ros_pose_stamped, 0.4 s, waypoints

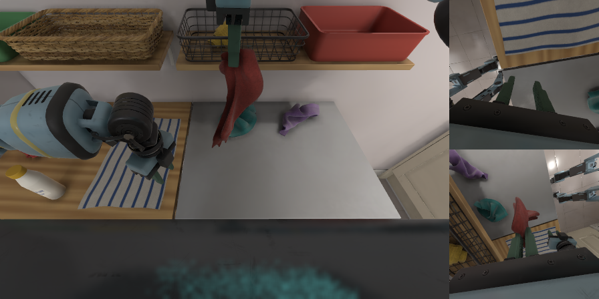R 476 -19 407, 0 -1 -100, -99 12 0, 6. L 363 168 145, 0 0 -100, 92 -39 0, 39. Base. Head 0 54. Camera 129 0 577, 59 0 -81, 0 -100 0
right_pose: {position: {x: 0.4760, y: -0.0187, z: 0.4075}, orientation: {x: 0.665, y: -0.747, z: 0.004, w: 0.004}}
right_gripper: {position: 0.0065}
left_pose: {position: {x: 0.3632, y: 0.1683, z: 0.1449}, orientation: {x: 0.834, y: 0.552, z: -0.001, w: 0.001}}
left_gripper: {position: 0.0388}
base: {forward: 0.0000, left: 0.0000, turn_left: 0.000}
head: {pan: 0.000, tilt: 0.942}

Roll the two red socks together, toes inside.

right_pose: {position: {x: 0.4782, y: -0.0246, z: 0.4080}, orientation: {x: 0.597, y: -0.802, z: 0.007, w: 0.001}}
left_pose: {position: {x: 0.3633, y: 0.1685, z: 0.1450}, orientation: {x: 0.834, y: 0.552, z: -0.002, w: 0.000}}
base: {forward: 0.0000, left: -0.0001, turn_left: 0.000}
